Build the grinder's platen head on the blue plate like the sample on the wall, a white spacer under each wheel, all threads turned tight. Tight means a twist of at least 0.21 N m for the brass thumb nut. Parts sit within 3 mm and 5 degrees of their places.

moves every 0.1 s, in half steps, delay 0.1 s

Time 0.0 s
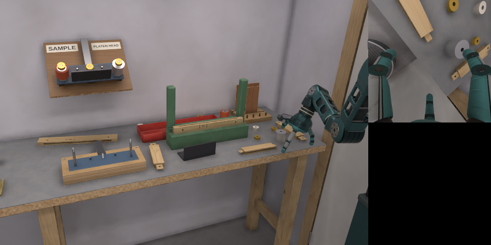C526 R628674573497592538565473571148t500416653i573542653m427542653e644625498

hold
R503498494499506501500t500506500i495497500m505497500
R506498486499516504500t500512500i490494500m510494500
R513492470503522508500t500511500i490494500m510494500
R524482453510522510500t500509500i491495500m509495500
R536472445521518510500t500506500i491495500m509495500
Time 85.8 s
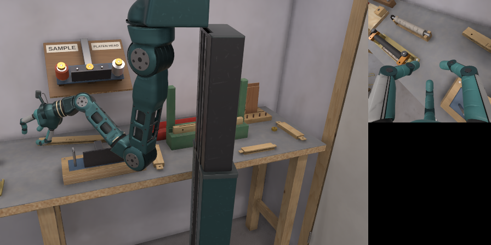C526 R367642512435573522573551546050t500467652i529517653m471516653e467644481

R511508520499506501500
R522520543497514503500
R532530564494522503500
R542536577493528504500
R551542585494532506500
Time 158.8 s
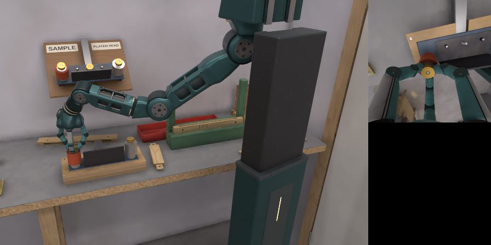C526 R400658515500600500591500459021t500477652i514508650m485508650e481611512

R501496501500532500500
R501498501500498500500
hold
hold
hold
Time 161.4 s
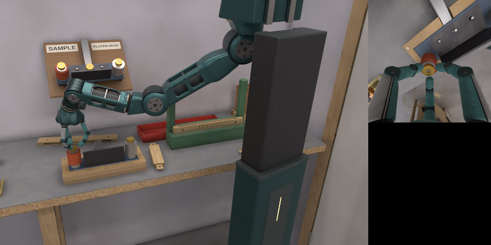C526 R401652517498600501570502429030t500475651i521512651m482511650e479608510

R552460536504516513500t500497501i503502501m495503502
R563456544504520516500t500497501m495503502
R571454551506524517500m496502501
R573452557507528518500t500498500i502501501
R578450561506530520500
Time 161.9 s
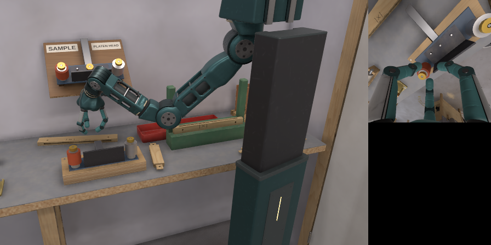C526 R418639530483598507552515416040t500472652i524514652m476514652e492622514

R578448564506530520500
R579450568504532518500
R582450571503534520500
R582450574504534521500
R579452577504536521500
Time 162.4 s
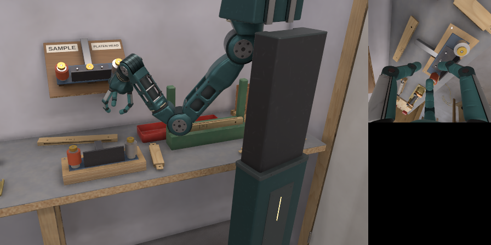C526 R439625548466592518521526406041t500471652i525515653m475514652e501630519

R577454578504538521500
R576456582503538523500
R575458587501538521500
R572460589501540521500
R569462589503540523500
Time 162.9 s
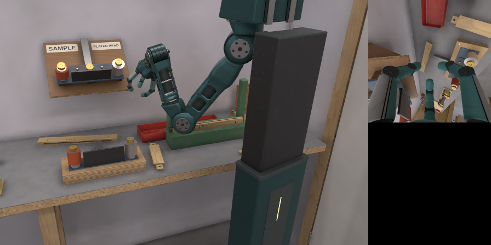C526 R460613571457584533481528406041t500471652i525515653m475514652e505631529

R566466589503540523500
R563470592503542523500
R562474594503542523500
R559478594503544523500
R559482594503544523500
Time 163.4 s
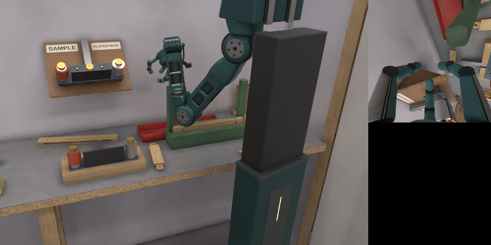C526 R477605597456573552441520422041t500471652i525515653m475514652e508630543

R559484594504544524500
R558486592506542525500
R556490591504542527500
R558494589503542528500
R559496585503542528500
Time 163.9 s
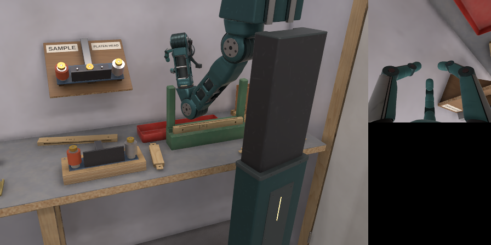C526 R494602623464561571412503452041t500471652i525515653m475514652e516628555

R560498584506542528500
R563500581504540530500
R568502577504540530500
R572504572506540531500
R575506570504538533500
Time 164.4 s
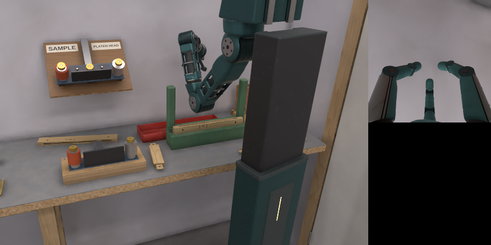C526 R512602645478549584403477488041t500471652i525515653m475514652e524626564

R579508565504538533500
R586510561504538535500
R589512555504536535500
R592512550504536535500
R595512544504536535500
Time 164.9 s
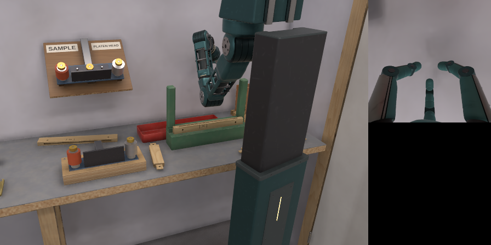C526 R536604662494542591417447519041t500471652i525515653m475514652e535623572

R597514539503536537500
R597516533501534538500
R597520527501534538500
R596522523503534540500
R593522517503534542500
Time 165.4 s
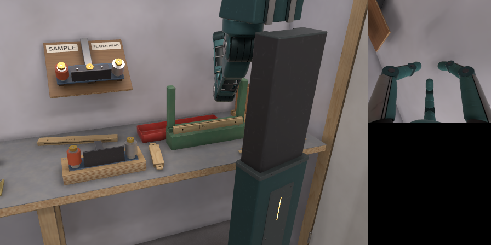C526 R564609671509540591452422539041t500471652i525515653m475514652e549619578

R592524513503534542500
R589524507501534544500
R585526503501534544500
R581528499501534547500
R574528495501534547500
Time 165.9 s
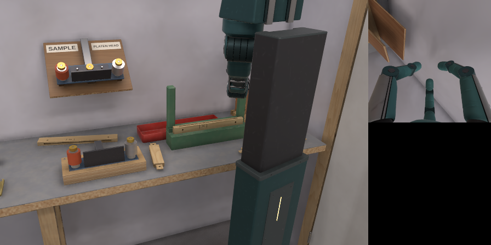C526 R588617672521545587502411546041t500471652i525515653m475514652e564616579

R569530490501536547500
R564532488501536547500
R559532483500536548500
R552532482498536547500
R547532479498538547500
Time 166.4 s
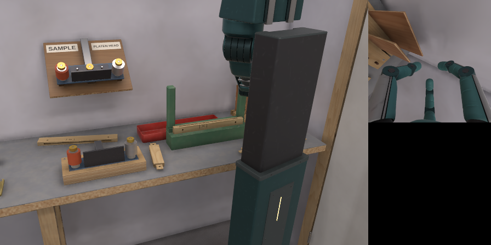C526 R605626668527556579555424535041t500471652i525515653m475514652e576614577

R541534476498538547500
R538534473498538547500
R535534473498540544500
R531534472498540544500
R527536470497542542500
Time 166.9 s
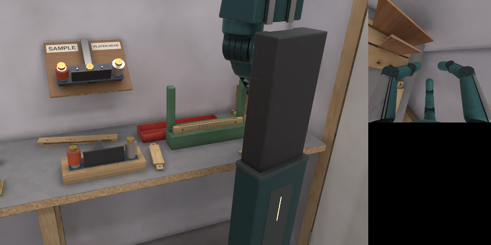C526 R615636661527569567590457508041t500471652i525515653m475514652e583615572

R524536470496544541500
R516528476496534533500
hold
R501502499500502503500
hold
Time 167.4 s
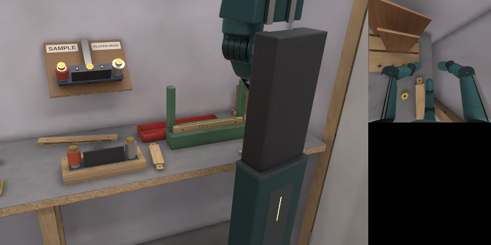C526 R619642656525577559597478487041t500471652i525515653m475514652e585616569

hold
hold
hold
R497500500
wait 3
R509514486497520517500
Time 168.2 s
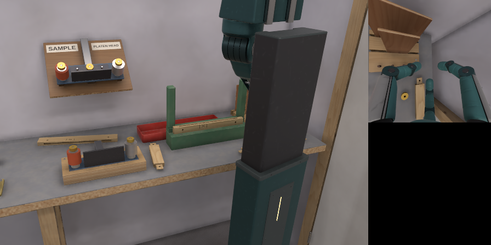C526 R619642656526576559597478487041t500471652i525515653m475514652e585616569

R516530473496540533500
R517536466494546537500
R514536466493548535500
R513536465491548534500
R510536465490548532500
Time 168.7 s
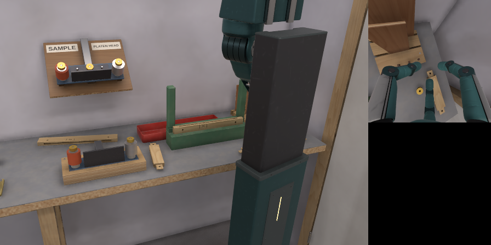C526 R622650648522586546588504452041t500471652i525515653m475514652e586621563

R509536466490550530500
R509538466489552528500
R507536465487552527500
R506536463489552525500
R504536465486552523500
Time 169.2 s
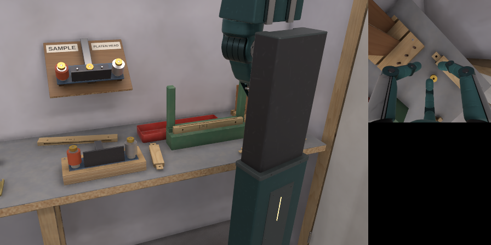C526 R624660638514595527552517416041t500471652i525515653m475514652e584625558

R504538465484552521500
R502538465484550518500
R500538463483550517500
R500534469483546514500
R499532473484540510500
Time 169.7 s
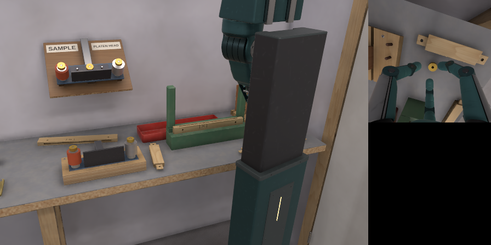C526 R625671628504600509504508400041t500471652i525515653m475514652e581628556

R497526477487530507500
R499520484493522504500
R500514492496512501500
R500510497
hold
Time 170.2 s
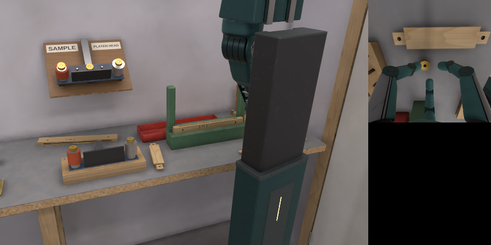C526 R625677623500600500482500402041t500471652i525515653m475514652e580629555

hold
hold
R497504506
R494508511501498501500
R491514514
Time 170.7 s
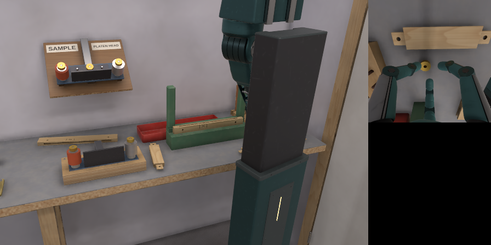C526 R624678624500600500483500401041t500471652i525515653m475514652e580628556

R493518513500498500500
R497524508
R497526503501498499500
R497524500
R499520499t500502501i497498500m501499501
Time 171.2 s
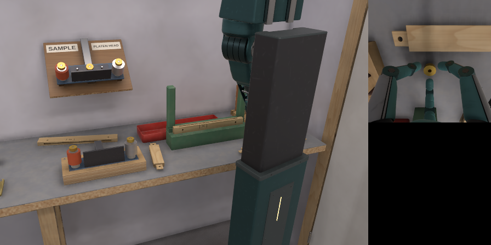C526 R623684626500600500484500401041t500471652i525515653m475514652e580628557

R501514499t500508501i492496500m506496501
R500508500t500501500i498499499m501499500
Rt500506498i492496497m508496497
R500502500t500505500i497498500m504498500
Rt500504499i497498499m504498499
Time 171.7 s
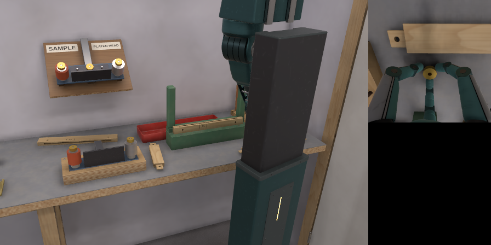C526 R623686626500600501484501401027t500478652i518511651m481511652e580628557

Rt500505498i493496497m507496497
Rt500509495i488493493m512493493
Ri489494494
R500498500m511494495
Ri490494495
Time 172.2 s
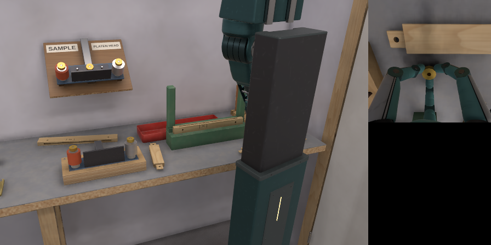C526 R623686626500600500484501401023t500480651i517510651m482510651e580628557

hold
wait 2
R500498500
R500492500
R500484500
R500476500
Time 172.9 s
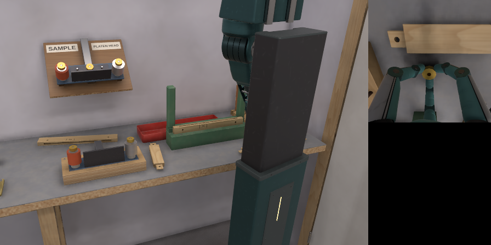C526 R623685626500600501484501401024t500480651i517510651m482510651e580628557

R500468500
R500468500
R500470500
R500478500
R499486499
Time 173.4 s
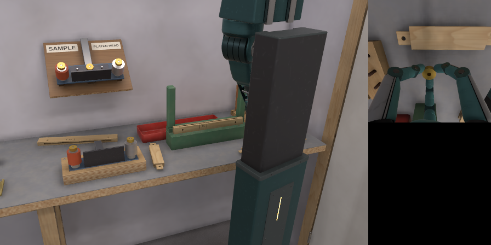C526 R623677626500600501484501401024t500480651i517510651m482510651e580628557

hold
R500498500499500501500
hold
hold
R489492491506494497500
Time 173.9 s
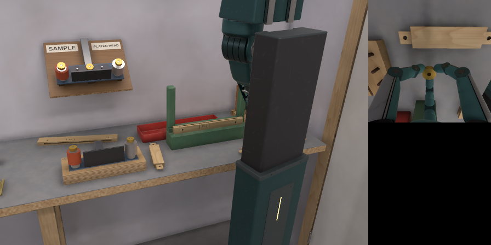C526 R623676626500600500484500401024t500480651i517510651m482510651e580627557

R477484480511486494500
R463480466517478492500
R452476457523472489500
R441474449528466486500
R434472445528462483500
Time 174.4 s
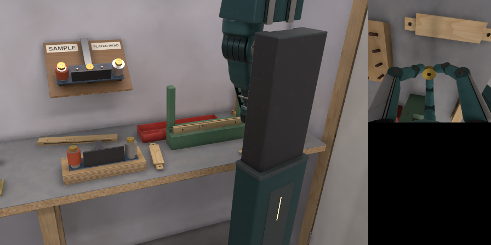C526 R615671619506598516504516401024t500480651i517510651m482510651e569638541

R430472443527458482500
R427474443526458480500
R422476445526458480500
R420476445523458480500
R417478445521458482500
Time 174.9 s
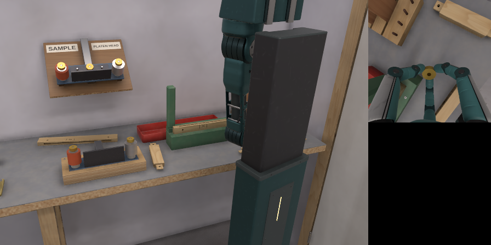C526 R595664604512589544545535417024t500480651i517510651m482510651e551644519

R413480446521456482500
R408482447517456483500t500507497i490495495m512494494
R404484452514454486500
R401486454513452490500
R397488456510452493500
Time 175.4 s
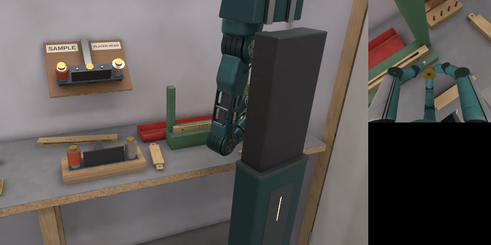C526 R569658591504578563579536450024t500480651i517510651m482510651e534642503

R394490461507452496500
R394492464506450497500
R395494468506448500500
R398492471506446500500
R400492473506446500500
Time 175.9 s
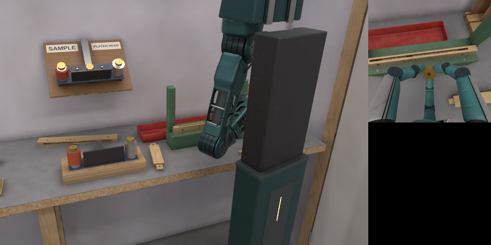C526 R540655581477573564593535494024t500480651i517510651m482510651e531639493

R403492476506446500500
R407490477508446497500
R410486480510446496500
R412484480511448494500
R412484480513448493500
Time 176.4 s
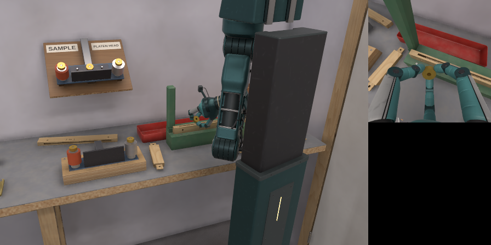C526 R513651573450570551586530542024t500480651i517510651m482510651e544641492

R412484477514448492500
R410484474514450489500
R408486473511454486500
R405486470509458483500
R401490466504464482500
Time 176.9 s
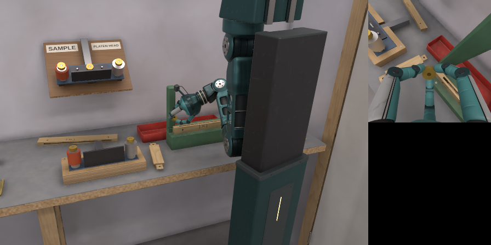C526 R488647565438571534560514579024t500480651i517510651m482510651e552644509

R397496461499468479500
R393500457493476476500
R388504453487486473500
R390510449483494469500
R390516446482500467500i490495496
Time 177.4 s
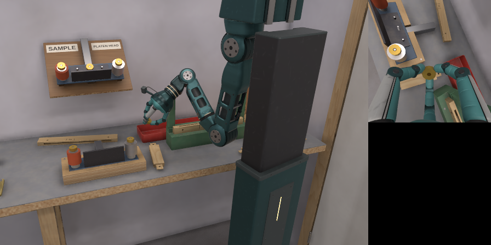C526 R461647553450585518543507590023t500480651i517510651m482510651e533642529

R393520446482508465500
R397522447482512465500
R401522449482516465500
R410524452485518465500
R425526459487518470500
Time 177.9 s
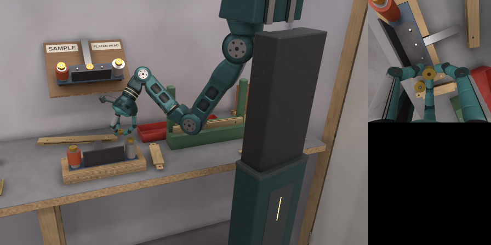C526 R434653539482598505553505584024t500480651i517510651m482510651e505631532

R439526467492516477500i489495495
R458522477494512483500
R472518486497508489500
R484514493
R494510497
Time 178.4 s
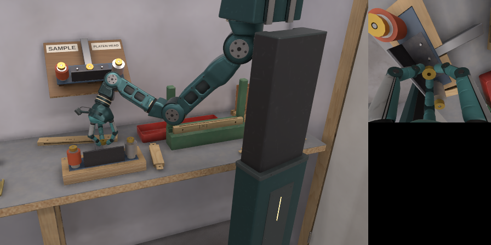C526 R423660532500600501562499578024t500480651i517510651m482510651e494623530

R500504500
hold
hold
hold
R499514504
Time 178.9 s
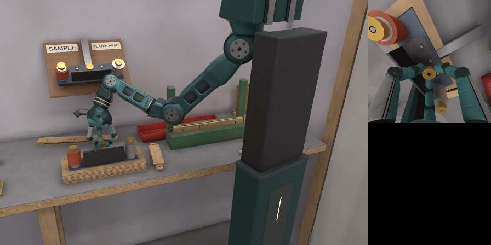C526 R422661532500600501563500578024t500480651i517510651m482510651e495624530

R500530508
R501536507
R500534503
R500526500
R500518500
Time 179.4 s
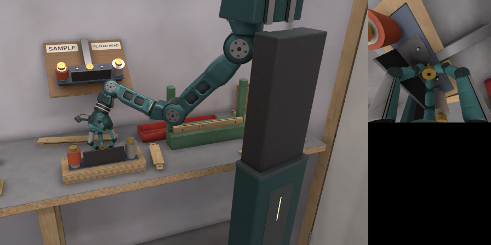C526 R422669533500600500563500578024t500480651i517510651m482510651e496625530

R500514500
R501514499
R500510500
R501508501
hold
